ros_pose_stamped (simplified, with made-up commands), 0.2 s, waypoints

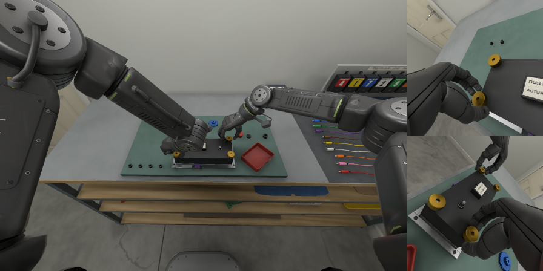R 531 -104 89, 0 -2 -100, -8 100 -2, 28, tips 13 19 104, 20 60 105, 5 59 105, -9 36 47, -18 35 43. L 458 97 91, -1 1 -100, -60 -80 0, 28, tips 13 -19 105, 20 -58 105, 5 -61 106, -9 -35 47, -18 -35 44. Base. Head 0 49. Camera 132 -2 560, 66 0 -75, 0 -100 0
right_pose: {position: {x: 0.5315, y: -0.1036, z: 0.0890}, orientation: {x: 0.042, y: -0.999, z: 0.009, w: 0.000}}
right_gripper: {position: 0.0278}
right_thumb: {thumb_x: 0.0128, thumb_y: 0.0194, thumb_z: 0.1045}
right_index: {index_x: 0.0203, index_y: 0.0604, index_z: 0.1055}
right_middle: {middle_x: 0.0048, middle_y: 0.0592, middle_z: 0.1050}
right_ring: {ring_x: -0.0088, ring_y: 0.0358, ring_z: 0.0469}
right_little: {little_x: -0.0183, little_y: 0.0349, little_z: 0.0425}
left_pose: {position: {x: 0.4575, y: 0.0972, z: 0.0908}, orientation: {x: -0.949, y: 0.316, z: 0.004, w: 0.003}}
left_gripper: {position: 0.0281}
left_thumb: {thumb_x: 0.0134, thumb_y: -0.0189, thumb_z: 0.1045}
left_index: {index_x: 0.0200, index_y: -0.0585, index_z: 0.1053}
left_middle: {middle_x: 0.0049, middle_y: -0.0607, middle_z: 0.1056}
left_ring: {ring_x: -0.0088, ring_y: -0.0351, ring_z: 0.0474}
left_little: {little_x: -0.0185, little_y: -0.0349, little_z: 0.0435}
base: {forward: 0.0000, left: 0.0000, turn_left: 0.000}
head: {pan: 0.001, tilt: 0.850}

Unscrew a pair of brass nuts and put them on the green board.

right_pose: {position: {x: 0.5316, y: -0.1022, z: 0.0893}, orientation: {x: -0.301, y: -0.954, z: 0.003, w: -0.001}}
right_gripper: {position: 0.0305}
right_thumb: {thumb_x: 0.0133, thumb_y: 0.0174, thumb_z: 0.1044}
right_index: {index_x: 0.0203, index_y: 0.0608, index_z: 0.1055}
right_middle: {middle_x: 0.0048, middle_y: 0.0611, middle_z: 0.1050}
right_ring: {ring_x: -0.0088, ring_y: 0.0347, ring_z: 0.0516}
right_little: {little_x: -0.0179, little_y: 0.0337, little_z: 0.0473}
left_pose: {position: {x: 0.4573, y: 0.0974, z: 0.0906}, orientation: {x: -0.775, y: 0.632, z: 0.005, w: 0.000}}
left_gripper: {position: 0.0323}
left_thumb: {thumb_x: 0.0125, thumb_y: -0.0171, thumb_z: 0.1045}
left_index: {index_x: 0.0196, index_y: -0.0621, index_z: 0.1049}
left_middle: {middle_x: 0.0048, middle_y: -0.0628, middle_z: 0.1051}
left_ring: {ring_x: -0.0087, ring_y: -0.0341, ring_z: 0.0523}
left_little: {little_x: -0.0181, little_y: -0.0333, little_z: 0.0481}
base: {forward: -0.0002, left: -0.0004, turn_left: 0.000}
head: {pan: -0.015, tilt: 0.850}
